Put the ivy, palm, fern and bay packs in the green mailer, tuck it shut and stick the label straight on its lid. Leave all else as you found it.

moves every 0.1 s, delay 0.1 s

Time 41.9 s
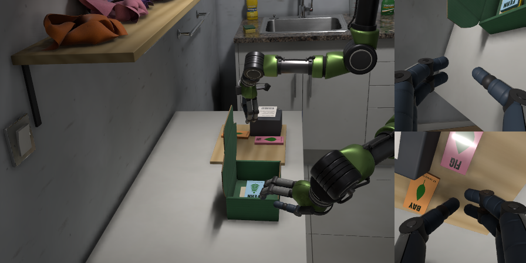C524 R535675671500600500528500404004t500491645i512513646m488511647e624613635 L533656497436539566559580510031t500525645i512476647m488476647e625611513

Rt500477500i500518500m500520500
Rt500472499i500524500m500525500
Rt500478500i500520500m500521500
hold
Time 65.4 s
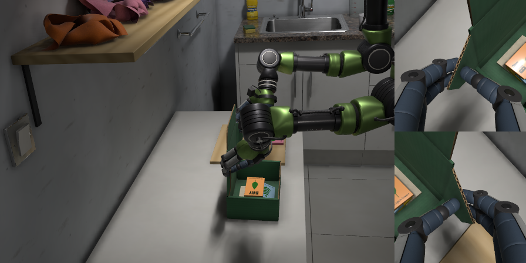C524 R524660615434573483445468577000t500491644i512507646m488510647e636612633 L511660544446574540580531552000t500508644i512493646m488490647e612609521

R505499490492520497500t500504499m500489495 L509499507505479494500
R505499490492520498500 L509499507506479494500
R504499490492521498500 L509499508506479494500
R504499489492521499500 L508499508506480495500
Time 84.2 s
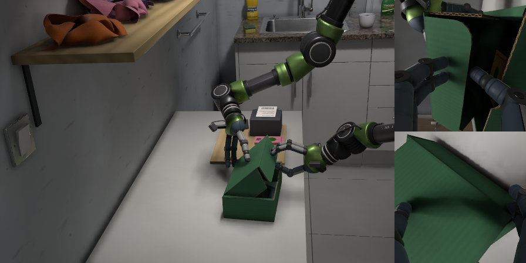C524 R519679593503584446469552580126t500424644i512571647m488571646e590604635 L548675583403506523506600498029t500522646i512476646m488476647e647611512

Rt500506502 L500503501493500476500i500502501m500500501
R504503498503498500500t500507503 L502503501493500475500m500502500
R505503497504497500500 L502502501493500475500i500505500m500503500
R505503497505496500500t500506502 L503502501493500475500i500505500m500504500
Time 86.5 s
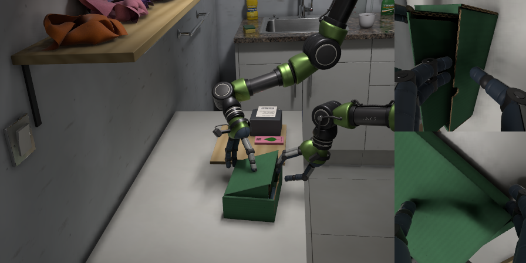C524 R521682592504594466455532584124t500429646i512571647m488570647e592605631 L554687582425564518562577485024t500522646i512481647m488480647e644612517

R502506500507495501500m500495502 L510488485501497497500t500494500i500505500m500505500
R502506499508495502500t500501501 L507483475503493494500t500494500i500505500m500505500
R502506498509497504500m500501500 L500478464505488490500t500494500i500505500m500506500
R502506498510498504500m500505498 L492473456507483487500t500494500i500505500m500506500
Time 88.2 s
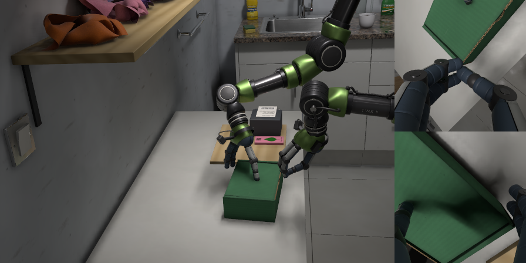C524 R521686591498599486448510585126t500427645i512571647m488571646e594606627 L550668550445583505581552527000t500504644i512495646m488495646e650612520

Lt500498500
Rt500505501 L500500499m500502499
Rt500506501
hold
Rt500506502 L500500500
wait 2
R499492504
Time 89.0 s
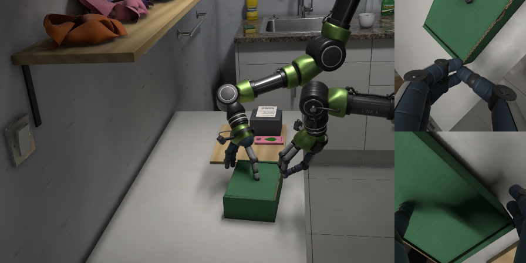C524 R522686591498599487448510585126t500428645i512571647m488571646e594606627 L550668549445583505581552527000t500504644i512495646m488496646e650612520

R498481510502500502500t500509502i500496500m500496500
R499474522500495508500t500514501i500488500m500488500
R502473534496489514500t500510499i500488500m500488500
R507478547494483521500t500509499i500489500m500489500
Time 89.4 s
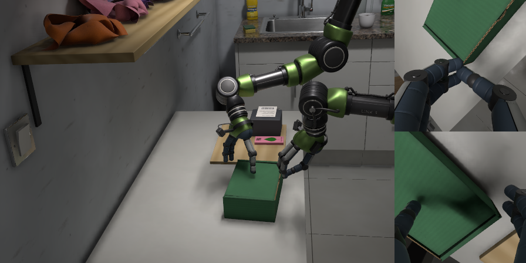C524 R520680595493599486444507583106t500439647i512562647m488562647e597607629 L549668549445583505581552527000t500504644i512495646m488496646e650612520

R510482554493480526500t500510499i500489500m500488500
R512486558494478528500t500511500i500489500m500488500
R513488558495478529500t500512500i500489500m500488500
R514489557497479529500t500512500i500489500m500488500
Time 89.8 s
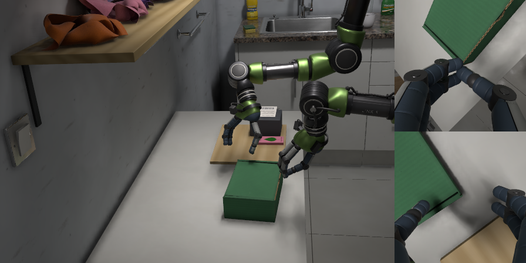C524 R522674614468591472426495567080t500452646i512549647m488548647e610611634 L550668550445583505581552527000t500504644i512495646m488496646e650612520

R517490556499480529500t500512500i500489500m500488500
R520492556501480528500t500512500i500488500m500488500
R522493556503480527500t500512500i500488500m500488500 L499499500500499499500
R525495555504479526500t500512500i500488500m500488500 L491496499503494494500
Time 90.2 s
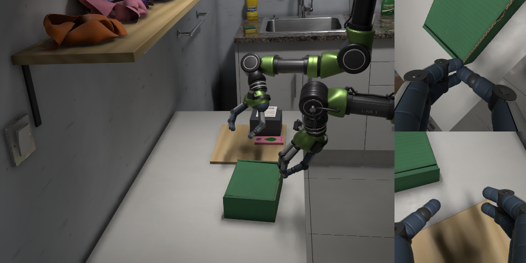C524 R526670635448574458418468547051t500466646i512536647m488534647e621612636 L550668549445583505581552527000t500504644i512495646m488496646e650612520

R527495554505479526500t500512500i500487500m500488500 L481493499507488488500
R529497552505479525500t500506500i500488500m500489500 L472491498510482482500
R531498551506480525500t500505500i500494500m500495500 L467489498512479479500
R533499550507480524500i500499499 L465489498512478478500
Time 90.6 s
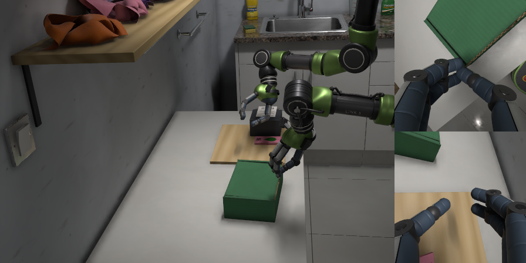C524 R535668654439557446423441525026t500478646i512521647m488520647e624612637 L543666549457590505582536544000t500504644i512495646m488496646e640613523

R535499549508479523500t500507498i500496499m500497499 L465489499513477477500
R537498548508479522500t500501500i500498500m500498500 L466492501513477477500
R537497548508479521500 L467494503513477478500
R537496548509480520500 L468498506513478478500
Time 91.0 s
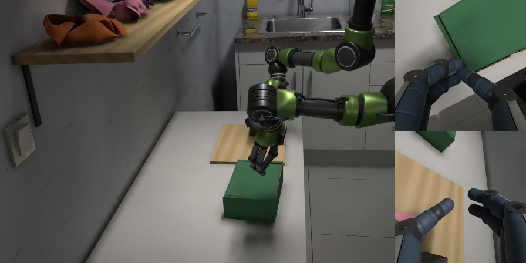C524 R547667672439544433440420502019t500482645i512518647m488518647e622612642 L531663549481597513571505570000t500504644i512495646m488495646e618610525

R536495548510480520500 L469501509513477478500
R536493548510481520500 L470505513513477478500
R535492546510481519500 L471508515513478478500
R531491541509484517500 L475509515512480480500
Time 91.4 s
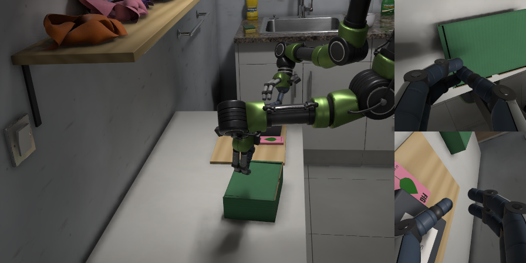C524 R558665689446536424464408482020t500481646i512519647m488518647e620610652 L520664552502596527547475585000t500504644i512495646m488495646e599604523

R525492533508487514500 L480508514510482483500
R516494520505492509500 L488506509506488489500
hold
hold
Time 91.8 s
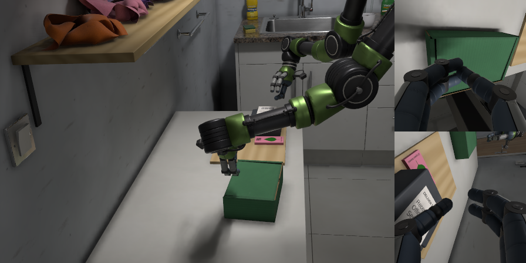C524 R566663701452534419483406471020t500481646i512519647m488518647e619608662 L513666557513591540523458588000t500504644i512495646m488495646e584596522

hold
hold
hold
hold
B499497501
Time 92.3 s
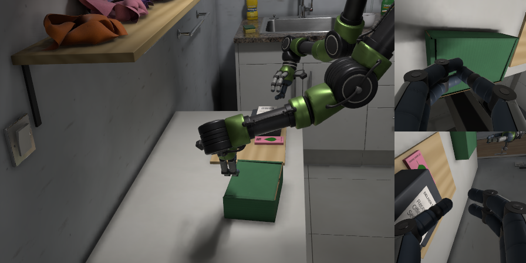C524 R566663701452534419483406471020t500481646i512519647m488518647e619608662 L512667557513591540523458588000t500504644i512495646m488495646e583595522

B495487505
L502499500 B490473510
B485460515
R503502506 B482451518
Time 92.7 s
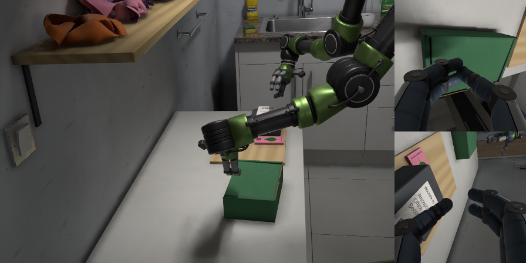C524 R565662705454535418483406470020t500481646i512519647m488518647e619608667 L515667560512590541521457588000t500504644i512495646m488495646e586595526

B480447519
B481449518
B483456516
B488466513
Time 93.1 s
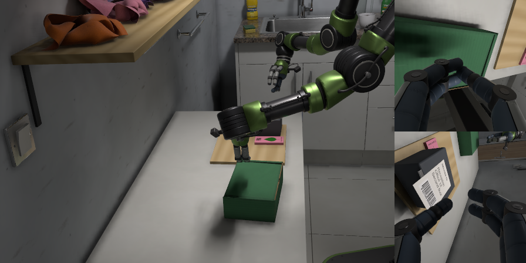C524 R566663725459533415485406470020t500481646i512519647m488518647e621608687 L523666578510591540516459590000t500504644i512495646m488495646e595595545

B493479509
hold
hold
hold
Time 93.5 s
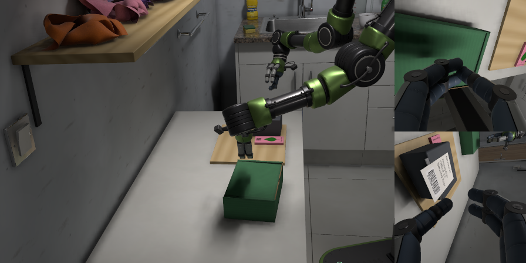C524 R564663730461534415486406469020t500481646i512519647m488518647e621608696 L525667582509591541514458590000t500504644i512495646m488495646e598595553

hold
hold
hold
hold
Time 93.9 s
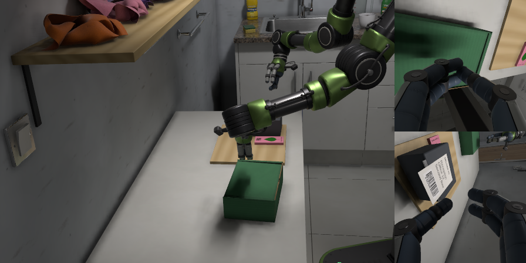C524 R564663729460534415486406469020t500481646i512519647m488518647e621608696 L525667581509591541514458590000t500504644i512495646m488495646e599595553

hold
hold
hold
hold
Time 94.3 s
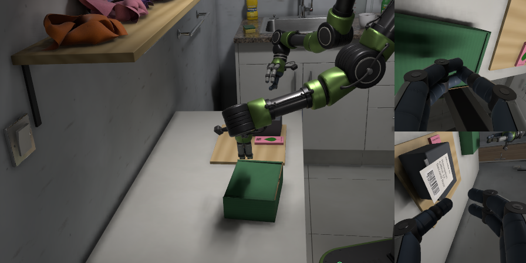C524 R564663730460534415486406469020t500481646i512519647m488518647e621608696 L525667582509591541514458590000t500504644i512495646m488495646e599595553

hold
R501510500
R502521499
R502533498
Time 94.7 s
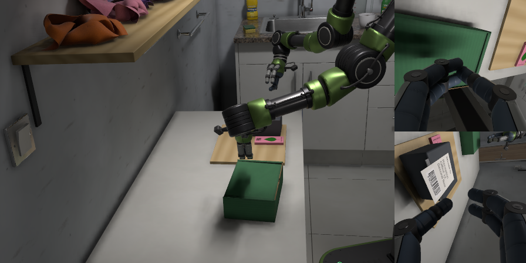C524 R564665730460534415486406469020t500481646i512519647m488518647e621608697 L525667582509591541514458590000t500504644i512495646m488495646e599595553

R502538499
R502537499
R502531499
R502519499
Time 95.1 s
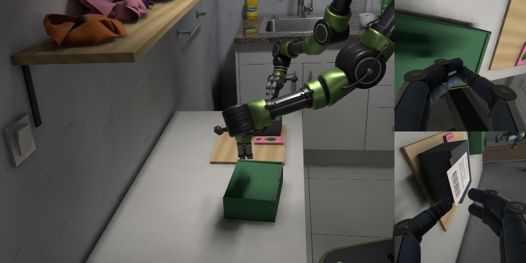C524 R565678730460533414486406470020t500481646i512518647m488518647e618606701 L525667582509591541514458590000t500504644i512495646m488495646e599595553

R501508499
hold
hold
hold
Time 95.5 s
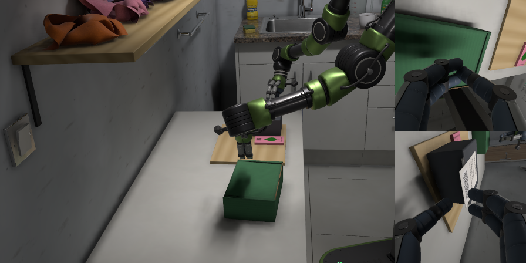C524 R565681730460534415486406469020t500481646i512518647m488518647e617605704 L525667582509591541514458590000t500504644i512495646m488495646e599595553

R497502492
R493505485t500501500m500499500
R491505480t500504499i500497499m500497499
R491503481t500502500i500497500m500498500
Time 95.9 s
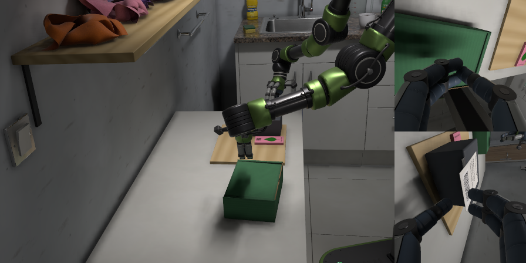C524 R563683726461534415486406469019t500482646i512518647m488517647e617605702 L525667582509591541514458590000t500504644i512495646m488495646e599595553

R492501483t500504499i500497499m500497499
R494500485t500503500i500498500m500497500
R496499491t500504500i500496500m500496500
Rt500504500m500496500
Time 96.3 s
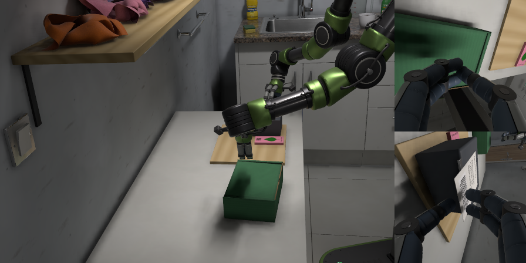C524 R560683721460534415486406469012t500486645i512515646m488514646e618607697 L525667582509591541514458590000t500504644i512495646m488495646e599595553

R500499498t500504500i500496500m500496500
Rt500504500i500496500m500496500
Rt500504500i500496500m500496500
Rt500504500i500496500m500496500
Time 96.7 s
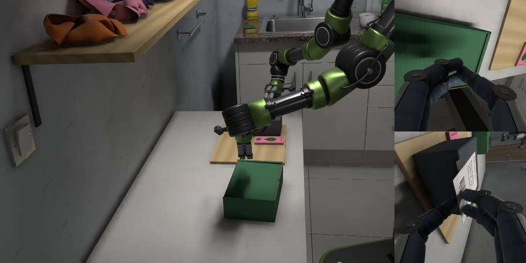C524 R560684720460534415486406469002t500491645i512510646m488509646e618607696 L525667582509591541514458590000t500504644i512495646m488495646e599595553

Rt500504500i500495500m500498500
Rt500499500i500495500m500501500
Rt500503499i500498499m500497499
Rt500507496i500496497m500494497
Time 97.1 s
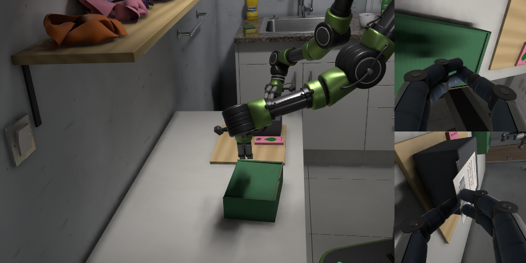C524 R560683720460534415486406469000t500491646i512508647m488509647e618607696 L525667582509591541514458590000t500504644i512495646m488495646e599595553

Rt500512494i500493496m500491496
hold
hold
Rt500509496
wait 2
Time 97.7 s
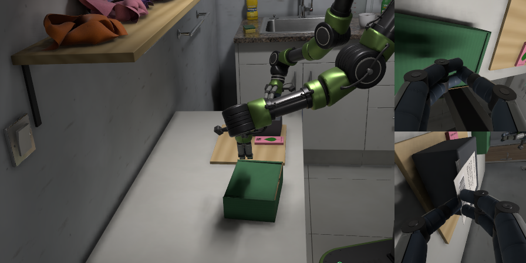C524 R560683720460534415486406469000t500493645i512508646m488508646e618607696 L525667582509591541514458590000t500504644i512495646m488495646e599595553

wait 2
R501493499
R501485499
R501474500
R501464501
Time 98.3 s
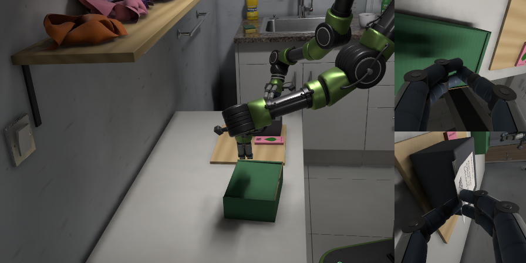C524 R560682720460534415486406469000t500494644i512507646m488507646e619608695 L525667582509591541514458590000t500504644i512495646m488495646e599595553

R501455501
R500449498500501500500
R495451486501505499500
R488457472501510498500
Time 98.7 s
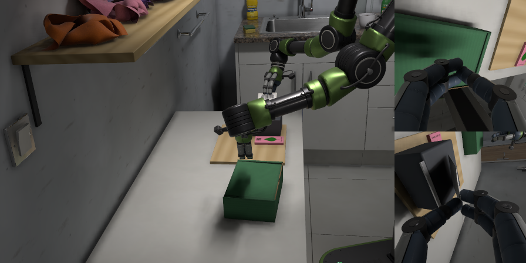C524 R560667720460535415485406469000t500494644i512507646m488507646e622610690 L525667582509591541514458590000t500504644i512495646m488495646e599595553

R481470456502515497500
R476482444503519496500
R473490437503521494500
R473493435504521493500
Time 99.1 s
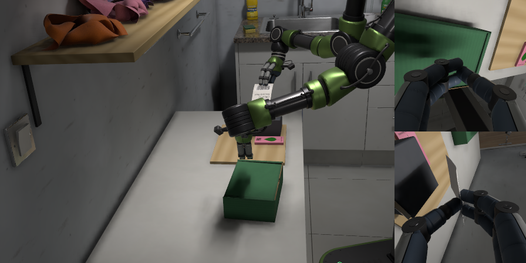C524 R554656708449540424477408468000t500494644i512507646m488507646e630612675 L525667582509591541514458590000t500504644i512495646m488495646e599595553

R475494434504521492500
R478494433505521492500
R482495432506522492500
R484495432507523494500
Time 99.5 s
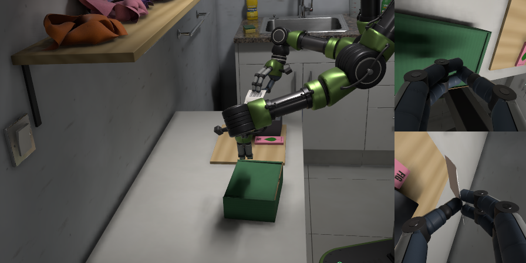C524 R545654684436550442460413471000t500494644i512507646m488507646e645612661 L525667581509591541514458590000t500504644i512495646m488495646e599595553

R488496433508524496500
R491496436508524499500
R494497437507523503500
R495498438506522506500
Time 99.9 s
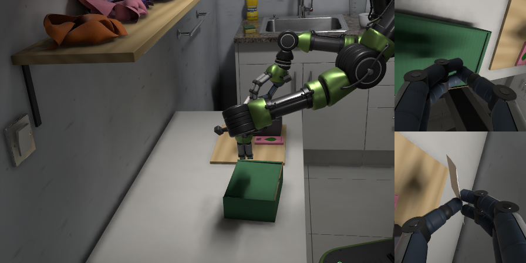C524 R541653661426559468446419476000t500494644i512507646m488507646e659609667 L525667581509591541514458590000t500504644i512495646m488495646e599595553

R497501436505522509500
R500503434503522511500
R504507431501522512500
R508510430500522513500
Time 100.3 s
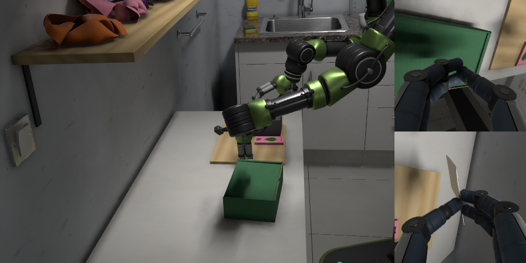C524 R540653639415553494449416485000t500494644i512507646m488507646e655610680 L525667582509591541514458590000t500504644i512495646m488495646e598595553

R512514430500522512500
R515517431500523512500t500507497i500492497
R517518437501522510500
R515516448501520508500
